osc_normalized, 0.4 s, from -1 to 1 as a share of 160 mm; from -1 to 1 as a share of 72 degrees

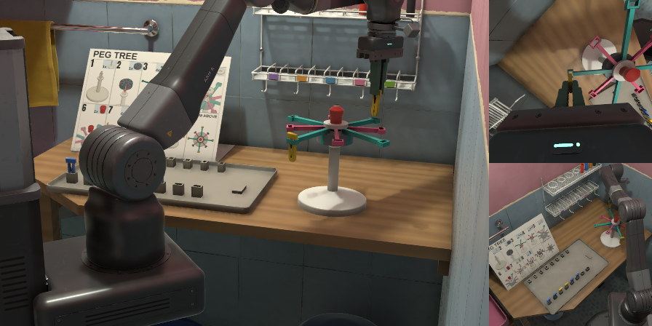R 713 134 249, -3 -1 -100, -97 -26 3, 7. Base. Camera -300 -1208 609, 43 85 -31, 90 -45 1

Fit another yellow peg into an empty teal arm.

[0.001, -0.003, -0.017, 0.006, 0.008, 0.000, 1.00, 0.000, 0.000, 0.000]
